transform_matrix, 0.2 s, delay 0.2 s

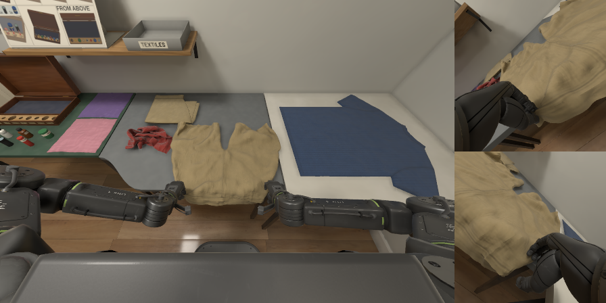R 346 -168 20, 5 0 -100, 100 0 5, 41, tips 13 13 104, 18 66 105, 4 66 105, -11 66 102, -23 67 92. L 346 184 20, 5 -1 -100, -100 0 -5, 0, tips 12 -31 105, 19 -44 106, 3 -43 107, -11 -38 102, -23 -40 92. Base. Head 0 54. Camera 125 0 635, 58 0 -81, 0 -100 0
right matrix: 0.002 0.999 0.047 0.346 1.000 -0.002 -0.003 -0.168 -0.002 0.047 -0.999 0.020; gripper: 0.041; thumb: 0.013 0.013 0.104; index: 0.018 0.066 0.105; middle: 0.004 0.066 0.105; ring: -0.011 0.066 0.102; little: -0.023 0.067 0.092
left matrix: 0.002 -0.999 0.051 0.346 -1.000 -0.002 -0.005 0.184 0.005 -0.051 -0.999 0.020; gripper: 0.000; thumb: 0.012 -0.031 0.105; index: 0.019 -0.044 0.106; middle: 0.003 -0.043 0.107; ring: -0.011 -0.038 0.102; little: -0.023 -0.040 0.092
base: 0.000 0.000 0.000
head: 0.001 0.948

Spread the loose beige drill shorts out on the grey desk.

right matrix: -0.015 0.999 0.046 0.346 1.000 0.015 0.007 -0.169 0.006 0.046 -0.999 0.032; thumb: 0.013 0.012 0.104
left matrix: 0.002 -0.999 0.050 0.346 -1.000 -0.002 -0.006 0.184 0.006 -0.050 -0.999 0.020; thumb: 0.017 -0.067 0.085; index: 0.015 -0.021 0.094; middle: 0.004 -0.029 0.099; ring: -0.011 -0.039 0.103; little: -0.023 -0.041 0.092
